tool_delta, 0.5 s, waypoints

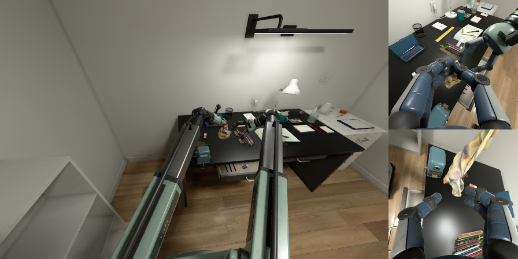R 273 541 695, -69 68 26, -11 -45 89, 45, tips 0 -32 146, 12 30 147, -12 30 147. L 186 452 696, 66 53 54, 63 0 -77, 0, tips 0 5 147, 12 -6 148, -12 -5 148. Camera 1535, 0 60 80, 100 0 0

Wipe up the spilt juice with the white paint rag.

R495497481500500500501t500500500i500501500m500500500 L500500500500500500501t500488495i500509496m500509496
